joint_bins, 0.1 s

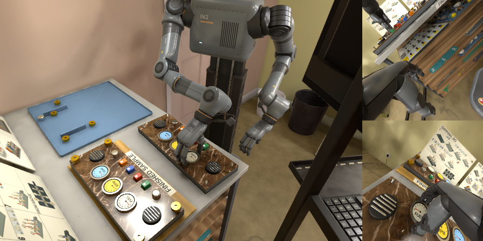R joints 43 0 -58 75 -2 -95 89, 578 84 926, 3 -2 -100, 91 -42 4, 58, tips 16 2 123, 26 78 125, 6 77 124, -13 42 57. L joints -52 17 -9 132 32 -47 -37, 252 251 783, 0 0 -100, -87 50 0, 80, tips 17 2 123, 28 -94 124, 6 -95 125, -17 -96 121. Torso joints 735. Base. Camera 1131 313 1533, -72 -35 -60, -44 90 1

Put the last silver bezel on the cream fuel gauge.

128 128 128 129 128 127 128 165 128 127 128 128 129 128 128 129 128 128 128 128 128 128 128 128 128 128 128 213 128 128 128 128 128 128 128 128 128 128 128 128 128 128 128 128
